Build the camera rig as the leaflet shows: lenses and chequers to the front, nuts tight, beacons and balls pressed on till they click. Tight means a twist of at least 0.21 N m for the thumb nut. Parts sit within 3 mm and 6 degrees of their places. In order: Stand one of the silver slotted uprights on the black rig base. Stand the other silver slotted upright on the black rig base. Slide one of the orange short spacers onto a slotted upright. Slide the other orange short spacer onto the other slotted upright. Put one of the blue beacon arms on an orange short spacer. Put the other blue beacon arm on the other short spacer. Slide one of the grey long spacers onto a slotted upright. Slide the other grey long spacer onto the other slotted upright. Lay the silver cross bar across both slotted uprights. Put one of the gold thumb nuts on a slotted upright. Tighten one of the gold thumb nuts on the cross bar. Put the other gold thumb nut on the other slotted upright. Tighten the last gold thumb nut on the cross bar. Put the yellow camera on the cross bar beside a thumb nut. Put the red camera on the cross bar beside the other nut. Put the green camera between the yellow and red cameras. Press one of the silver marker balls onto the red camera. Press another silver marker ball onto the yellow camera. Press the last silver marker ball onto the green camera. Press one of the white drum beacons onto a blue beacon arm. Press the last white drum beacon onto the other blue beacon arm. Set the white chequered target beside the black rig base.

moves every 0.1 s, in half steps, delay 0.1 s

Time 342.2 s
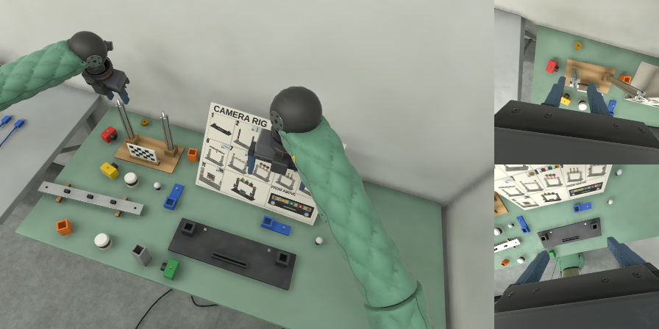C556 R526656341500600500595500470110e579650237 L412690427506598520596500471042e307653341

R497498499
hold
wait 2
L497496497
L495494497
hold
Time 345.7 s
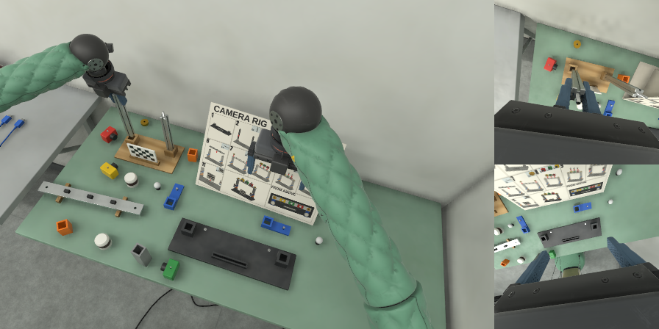C556 R526656341500600500595500470110e579650237 L414687424505598521596500473019e307652341

L553452422
L556468417
L559486414e536508508
L558498412499502498500e536508508
L558504411
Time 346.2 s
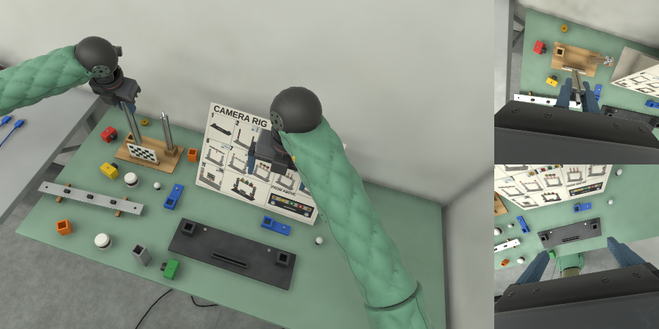C556 R526656341500600500595500470110e579650237 L428678405505598521596501473019e311650343

L561510407
L561512407498502501500
L558510412
L560510410
L561512407
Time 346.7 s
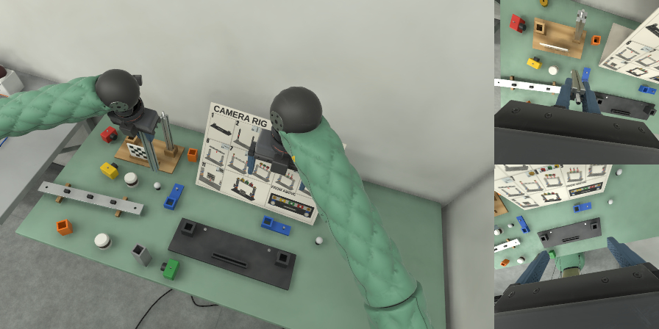C556 R526656341500600500595500470110e579650237 L444680382506598520596500472019e320654344

L560512410e556518503
L560510410
L558508412500502500500
L558512411
L555514416e561506502
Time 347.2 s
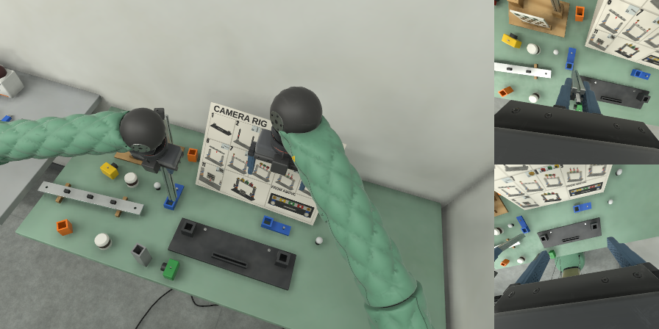C556 R526656341500600500595500470110e579650237 L460684359506598520596500471019e334659345

L547518429e548482506
L532520448e533486504
L519522467e523504499
L506518486
L501510496
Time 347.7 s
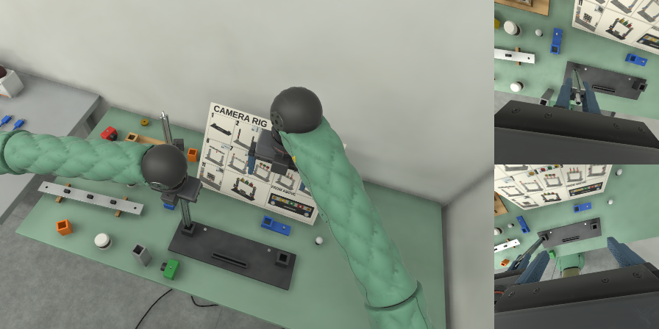C556 R526656341500600500595500470110e578650237 L471689344506598520596500471019e344658345

hold
L497500497
hold
hold
hold
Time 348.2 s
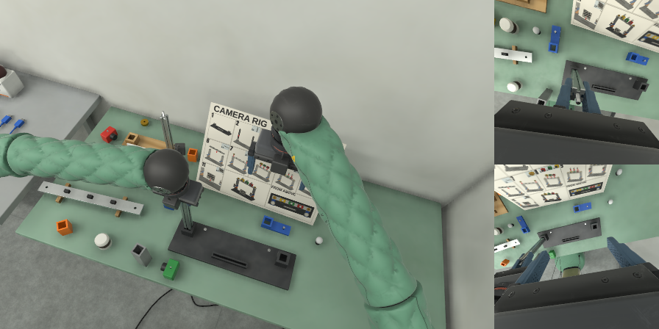C556 R526656341500600500595500470110e579650237 L472692343506598520596500471019e345659345

hold
hold
L496496499
hold
hold
L497496499
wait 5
L497498499
L498500501
L498504501
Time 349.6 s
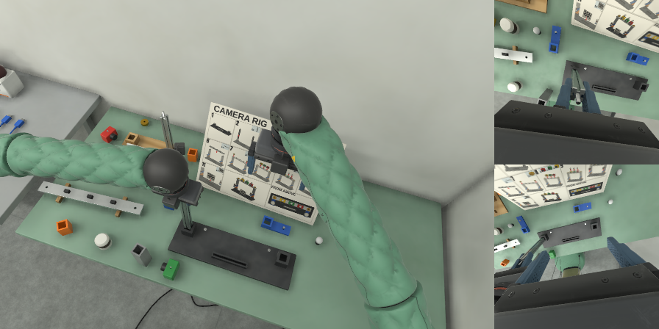C556 R526656341500600500595500470110e579650237 L471692343506598520596500471019e344659345

L497506499
L497508497
L497508499
L497508499
L497496499
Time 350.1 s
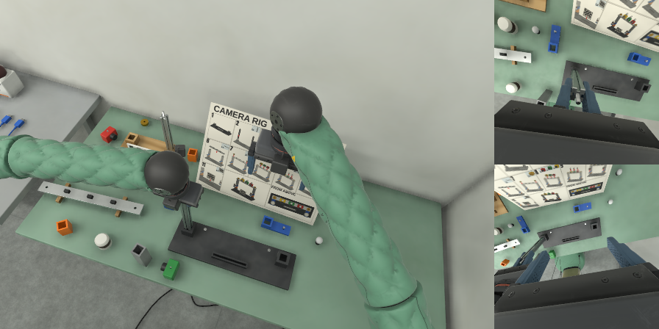C556 R526656341500600500595500470110e579650237 L471694343506598520596500471019e344660345

hold
hold
hold
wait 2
L497494499
L497492499
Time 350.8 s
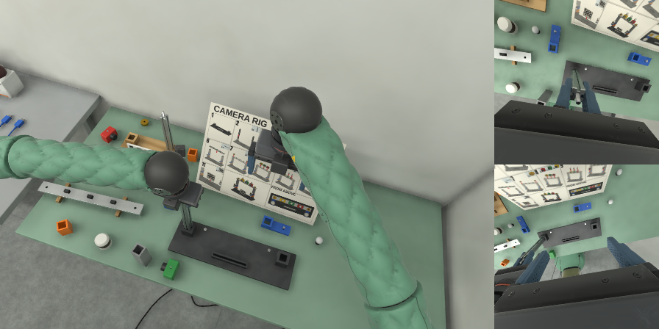C556 R526656341500600500595500470110e579650237 L471694343506598520596500471019e344660345

L497490499
L497488499
L497488499
L497490497
hold
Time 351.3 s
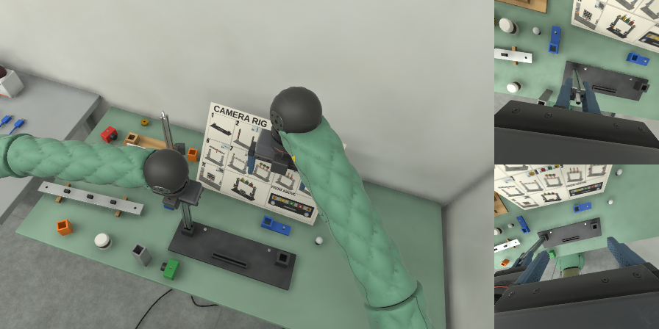C556 R526656341500600500595500470110e579650237 L471692343506598520596500471019e344659345

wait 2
L497498499
L497500499
L497502499
L497506499
L497508499
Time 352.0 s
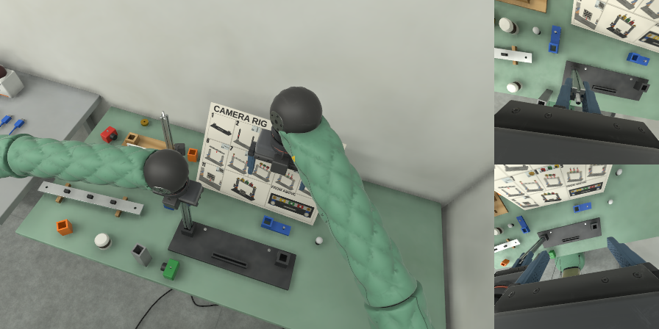C556 R526656341500600500595500470110e579650237 L471693343506598520596500471019e344659345

L497508497
L497506499
L497504499
hold
hold
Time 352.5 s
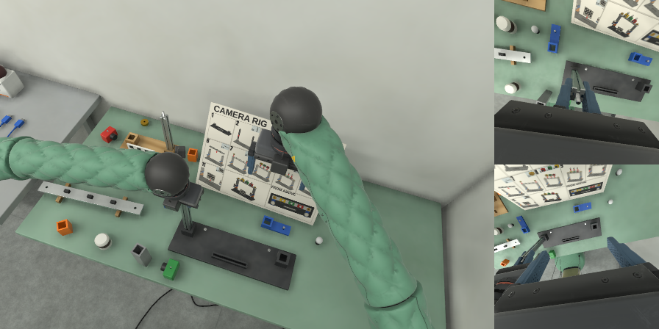C556 R526656341500600500595500470110e579650237 L471696343506598520596500471019e344661344

hold
L497514499
L497532499
L497534499
L497524499502500499518
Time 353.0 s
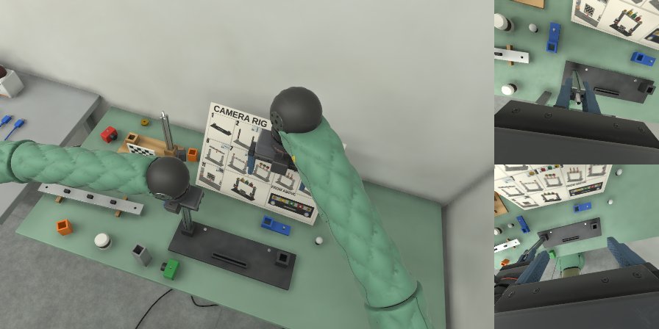C556 R526656341500600500595500470110e579650237 L471700343506598520596500471019e344663344

L497510499
hold
hold
R496498499500500500460 L497496497
R487500506500500500460e494492514 L497486497
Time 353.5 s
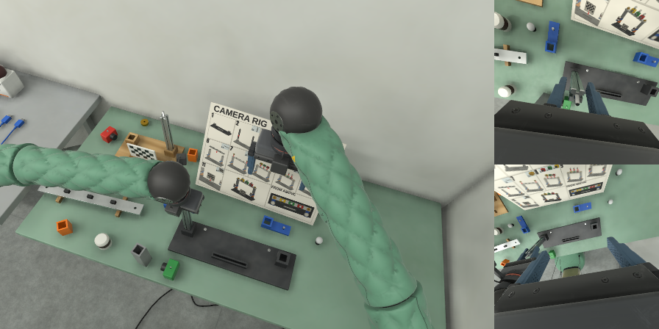C556 R526656341500600500595500470110e578650237 L471703343506598520596500471037e343665343

R474504519500500500460e493476523 L497472499
R457510537500500500460e489456537 L496452499
R442516550500498500460e479452553 L491438499500502500500
R429520562e472442563 L477428499501506497500
R421524569e461440575 L460430498505510496515
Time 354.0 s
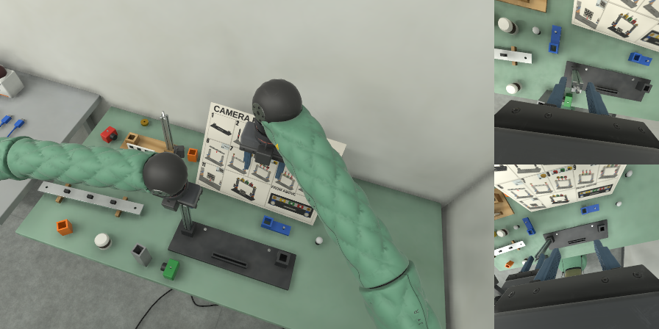C556 R517660350500600499596500471053e577642243 L470693343506598520595500470037e343661344

R422524571502500499500e453464578 L436452497508516498500
R422524571 L417476497510520497500e415482497
R420526571 L403506499511524494500
R420526571 L401528500513526494500
R420526571502498499500 L401548498513526494500
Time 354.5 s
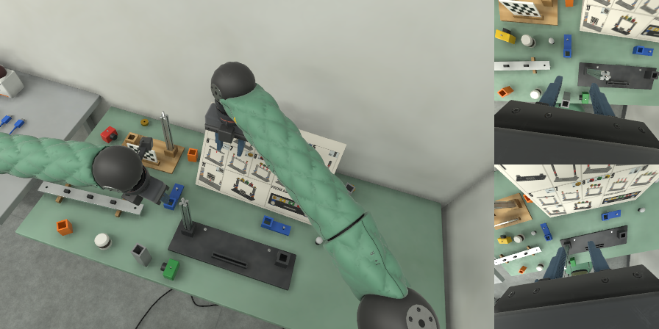C556 R499666366500600499596500471042e565634261 L454685343513596526590500456052e324655344

R422526571 L403552497510526493500
R423524568 L403552497510526493500
R424526570 L403552497510526493500e369512445
R424524570 L403552497510526493500e367506437
R425526570502498499500 L405552496510526491500e373504429
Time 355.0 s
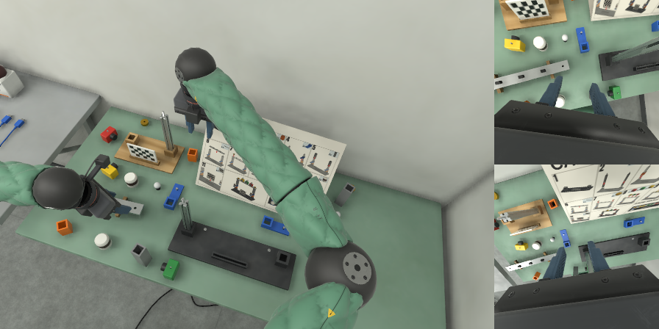C556 R477675387500600499596499471042e547636280 L426700343527591531576500435052e289660333

R425526570 L404554495510526491500e372502421
R425526570 L404552495509526489500e379494414
R425526570 L406552494509526489500e386486412
R427526569501498502500 L404552495509526489500e391478408
R436528562 L404552495507526489500e402474409
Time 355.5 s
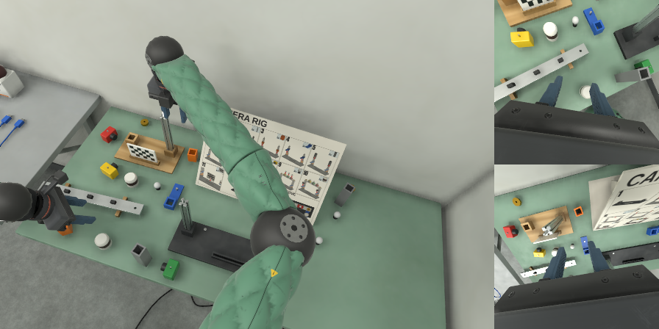C556 R457683406501600499596499472042e524638296 L401715342543585531558500419052e256658311

R450528547 L408552495507526489500e417468417
R468528531 L417552495505524490500
R486522515 L433546494503518491500
R497514505502500499500 L454540494502512493500
L474532498503508497500
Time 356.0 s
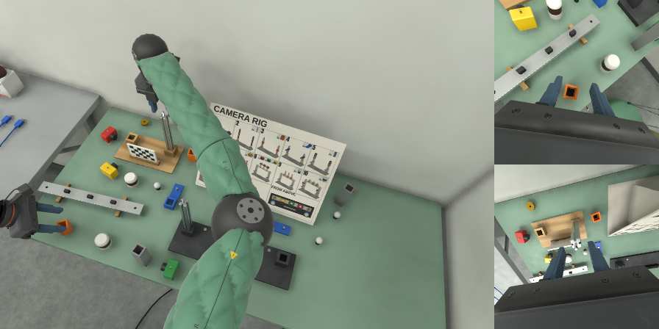C556 R447690416500600499596500473042e507639303 L379728341556579525541500409052e235650290

R501498497 L491518497
L497508497
hold
L501498497
hold
hold
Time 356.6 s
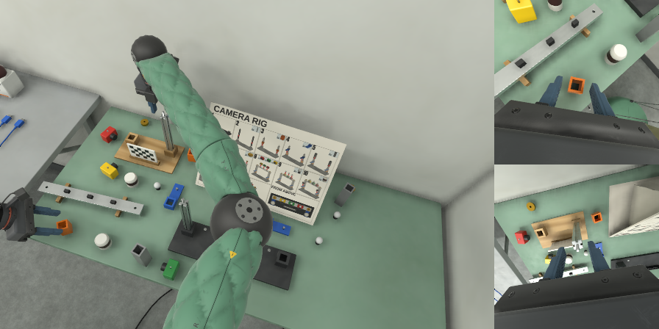C556 R447690416501600500596499473042e506640304 L377732341557578524539501408052e233649287

hold
hold
R503496495 L505496496
R504494492 L507496496
hold
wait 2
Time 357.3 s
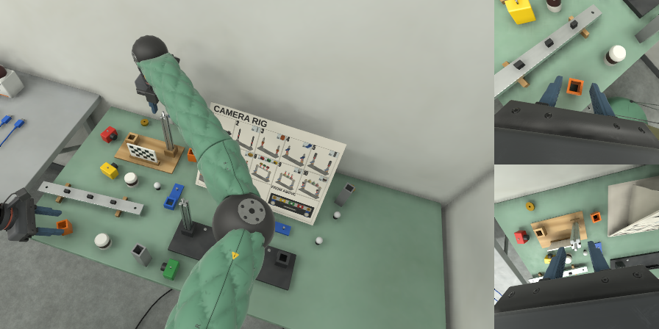C556 R447690416500600500596499473042e507640303 L378732341557579524539501408052e233650288

R501512497 L501498497
R504528499501502502500
R504548499501504502500
R504554499
R501544497
R503530497
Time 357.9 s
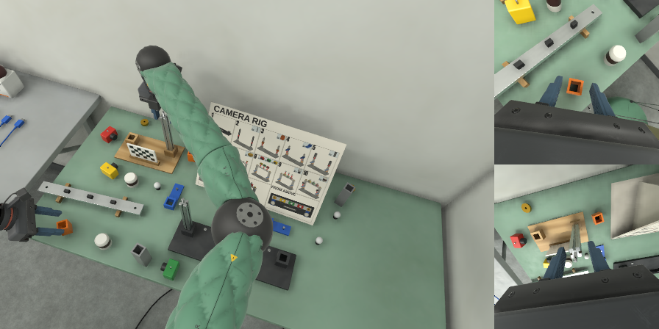C556 R448698416500600500596500471042e507644303 L378732341557579524539501408052e233650288

R501512497
R501502496
hold
R503496497502500499467
hold
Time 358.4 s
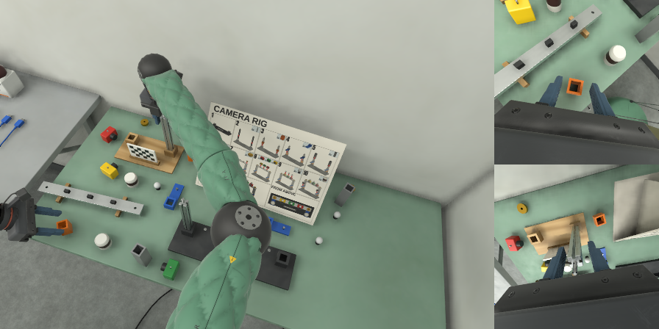C556 R448704416500600500596500471042e506646302 L378732341557578524539501408052e233650288

R501496497500500500500
hold
hold
hold
R501494496
R501484496
